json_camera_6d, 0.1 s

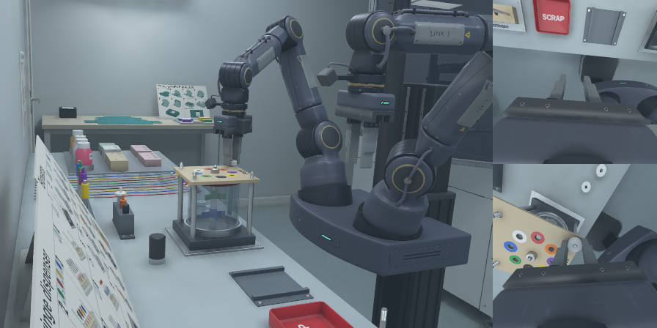R -39 -10 1296, -5 98 19, 59 -13 80, 26. L 204 -9 881, -5 98 19, -39 -20 90, 34. Base. Camera 432, 5 -98 -19
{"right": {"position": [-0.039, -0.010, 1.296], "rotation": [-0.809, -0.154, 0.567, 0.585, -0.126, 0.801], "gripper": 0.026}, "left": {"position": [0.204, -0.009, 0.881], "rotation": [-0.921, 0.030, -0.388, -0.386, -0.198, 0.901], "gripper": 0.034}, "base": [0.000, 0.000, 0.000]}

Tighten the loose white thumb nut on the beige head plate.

{"right": {"position": [-0.039, -0.009, 1.296], "rotation": [-0.783, -0.159, 0.601, 0.620, -0.120, 0.775], "gripper": 0.000}, "left": {"position": [0.204, -0.008, 0.880], "rotation": [-0.921, 0.029, -0.389, -0.387, -0.198, 0.901], "gripper": 0.034}, "base": [0.000, 0.000, 0.000]}
